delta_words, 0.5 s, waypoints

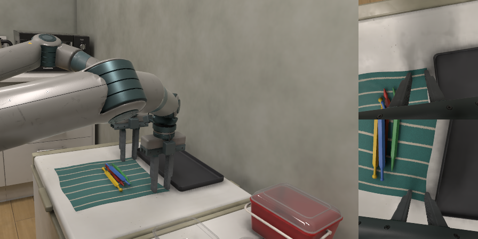R -22 469 873, 0 100 0, 85 0 53, 34. L -152 469 1081, 0 100 0, 85 0 53, 34. Base. Camera 483, 2 28 96, 100 -8 0

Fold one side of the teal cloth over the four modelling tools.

R left 5 down 7 near 3 tipaway 0 close 12 L left 4 down 6 near 3 tipaway 0 close 19 B499500500
